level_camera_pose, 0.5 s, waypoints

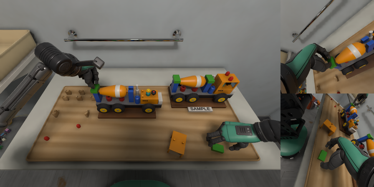R 315 503 158, 1 100 -1, -96 1 29, 61, tips 15 9 124, 24 84 126, 6 85 125, -10 40 66, -22 39 59. L -197 379 370, 0 100 0, -2 0 -100, 11, tips 15 -34 124, 24 -59 125, 6 -59 125, -10 -40 66, -21 -39 59. Base. Head 0 43. Camera 1293, 0 77 64, 100 0 0
R579626290501600499404501529061t500500500i500500500m500500500r500500500l500500500 L451595343500600500498500400011t500500500i500500500m500500500r500500500l500500500 B500500500 E500500

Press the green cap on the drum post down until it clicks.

L451597342500600500498500400009t500499500i500501500m500502499r500500499 B500499500
